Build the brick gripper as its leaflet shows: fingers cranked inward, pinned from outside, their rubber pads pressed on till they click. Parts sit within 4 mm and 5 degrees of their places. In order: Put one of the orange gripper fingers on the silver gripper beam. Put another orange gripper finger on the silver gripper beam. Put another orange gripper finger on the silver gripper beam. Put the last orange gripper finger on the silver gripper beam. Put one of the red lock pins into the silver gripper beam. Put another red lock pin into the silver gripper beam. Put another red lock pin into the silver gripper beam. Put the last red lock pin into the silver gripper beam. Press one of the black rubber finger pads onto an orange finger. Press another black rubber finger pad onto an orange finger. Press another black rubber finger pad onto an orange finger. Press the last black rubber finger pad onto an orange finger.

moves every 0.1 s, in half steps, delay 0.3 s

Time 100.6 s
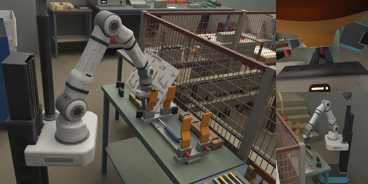C528 R527692557510597480411500454016e472567530

hold
hold
hold
hold
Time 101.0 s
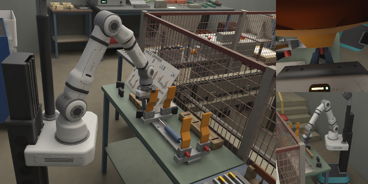C528 R527692557510598481411500454016e472567530

hold
R501500497500500500540
R501500497500500500540
R501500497500500500540
R500500500500500500540
R499500503499500498540
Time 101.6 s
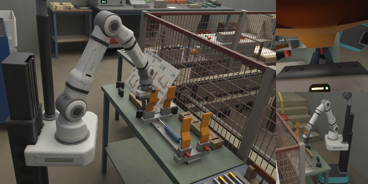C528 R527692557510598480411500454023e472567530

R501500502499500498535
R500500500500500500500
hold
hold
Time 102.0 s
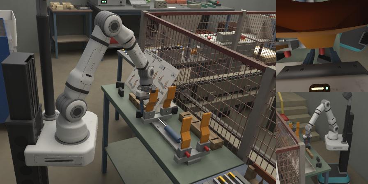C528 R527692557511597480411501454054e472567530

hold
hold
R498494505
R494488511
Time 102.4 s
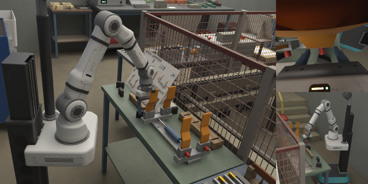C528 R527692557511597480411500454076e472567530

R489480518
R487476524501502502500
R487478528506514504500
R487482528513530505500
R486494526519540507500
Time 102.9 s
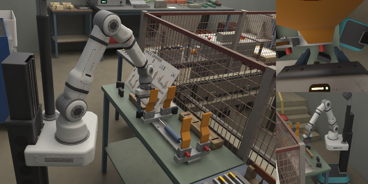C528 R526689560511597480411500454076e469566530

R484506523520542506500
R491518518520540504500
R494524511519536502500
R498526505512524501500
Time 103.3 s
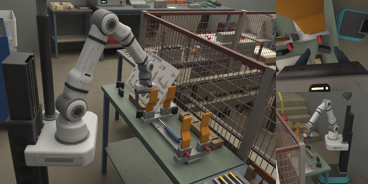C528 R523687566503599489403500475076e469566529

R499524503504510500500
R498516501
R500506500
hold
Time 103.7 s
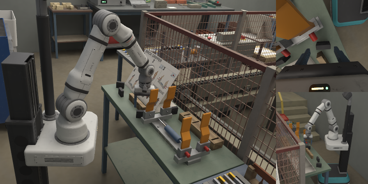C528 R522692568500600499400500497076e471567530

hold
R496512500503498501500
R493526499
R496544500
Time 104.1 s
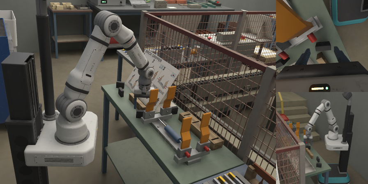C528 R522693568500600499400500497076e472567530

R496556502
R497550499
R497534499
R499516498
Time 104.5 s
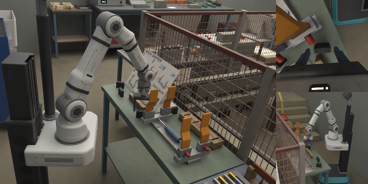C528 R521702569500600500400500497076e476570534

hold
R500500500
hold
R500500500500500500460
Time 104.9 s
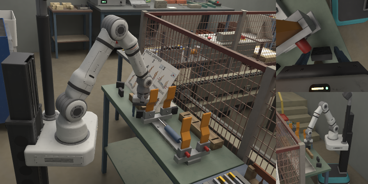C528 R521706568500600500400500497076e479572536

R500500500500500500460
R500498500500500500460
R500498500500500500460
R500500500500500500460
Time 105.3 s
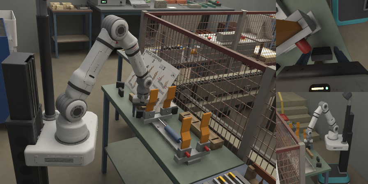C528 R521707568500600500400500497065e479572536

R500500500500500500490
R500498500500500500490
R500488500500500500490
R500472500
R504448500500498500500
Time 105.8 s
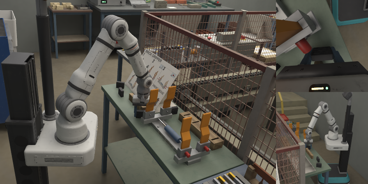C528 R521706568500600500400500497056e479572536

R513426500500494500500
R529404500500484500500
R544392499500476500500
R553388500500470500500
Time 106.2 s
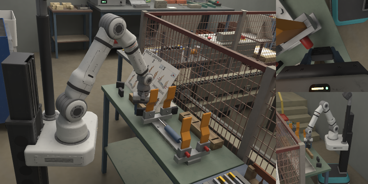C528 R521698568500600500400500495056e474568531

R556390498498468501500
R556390498498466501500
R557388495500468500500
R559390490500474500500
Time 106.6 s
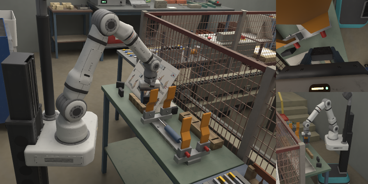C528 R530675568500600501403500477056e468564524

R564396481499480498500
R569414468
R570436456500496500500
R561466456
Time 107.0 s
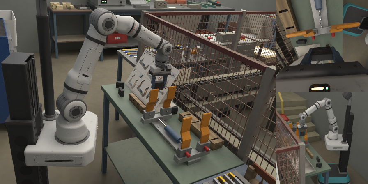C528 R545649566500600501411500455056e469564521

R545492464
R524512480
R509518491
R501514497
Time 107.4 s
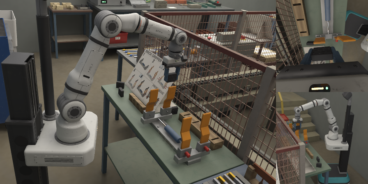C528 R557640558499600501412500453056e475566520

hold
hold
hold
R499500503
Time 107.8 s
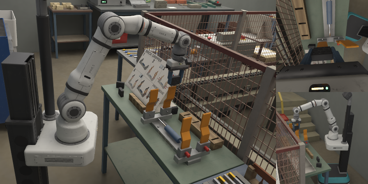C528 R558643556500600501411500454056e476566520

R498504505
R496508506
R494508507
R495506504
R497508504
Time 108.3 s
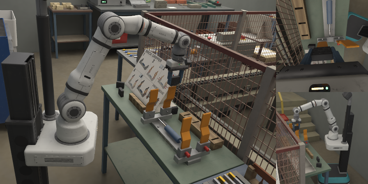C528 R558644557500600501411500454056e476566520

R498510501
R500512500
R500512500
R500512500
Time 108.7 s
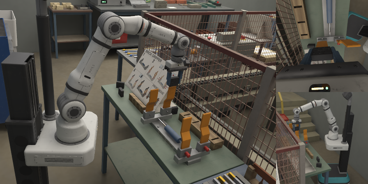C528 R557645558500600501411500454056e476566521

R498510501
R498510501
R498510501
R499512503
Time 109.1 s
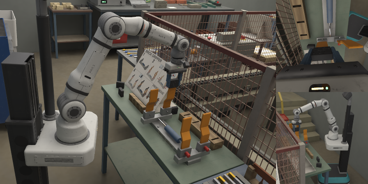C528 R557648558500600501411500454056e477567521

R499510503
R498510501
R498510501
R499510503
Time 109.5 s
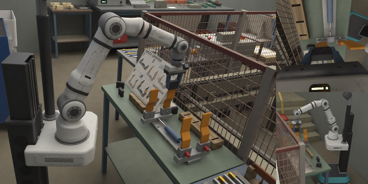C528 R557651558500600501411500454056e477567521

R498510501
R500512500
R500512500
R500510500
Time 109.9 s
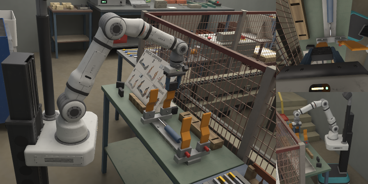C528 R557653559500600501411500454056e478567522

R498510501
R500510500
R500512500
R499512498
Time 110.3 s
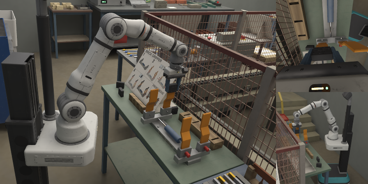C528 R557656559500600501411500454056e478568522

hold
R500512500
hold
hold
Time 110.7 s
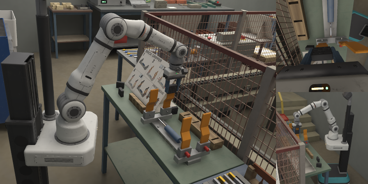C528 R557656559500600501411500454056e478568522

R500508500497500499500
R500504500495500498500
R500500500494500496500
R501500497494500496500
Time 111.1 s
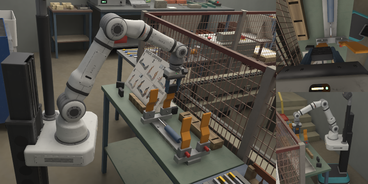C528 R557656559500600501411500454056e479568522

R503498496
hold
R501500497497500499500
R501500497500500500500
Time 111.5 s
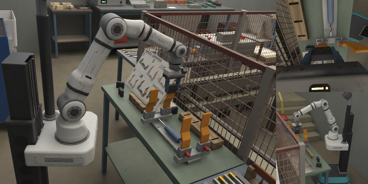C528 R557656559500600499411500454056e478568522

hold
R502500499500500500500
R500500500
hold
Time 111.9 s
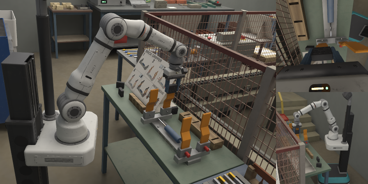C528 R557656559500600500411500454056e478568522

R500502500500500500520
hold
hold
R500500500
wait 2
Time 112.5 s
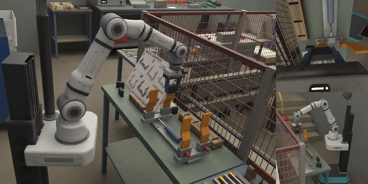C528 R557656559500600500411500454067e479568522

R500498500
R500488500
R500474500
R500454500
R503442501500498500500
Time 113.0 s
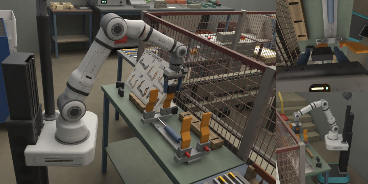C528 R557656559500600500411500454076e478568522

R514444511499490498500
R526454523499480498500
R538472535497460499500
R546488538497444499500
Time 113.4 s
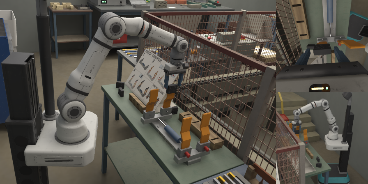C528 R558645560501600500413500451076e477567522

R546502536497434499500
R541508532499430498500
R536514530498430496500
R535520528498430496500
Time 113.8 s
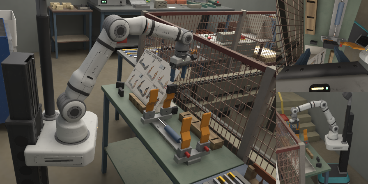C528 R566641566501600499432500427076e485572527

R534528526498430496500
R532532521501430497500
R526536519501430497500
R523540516501430497500
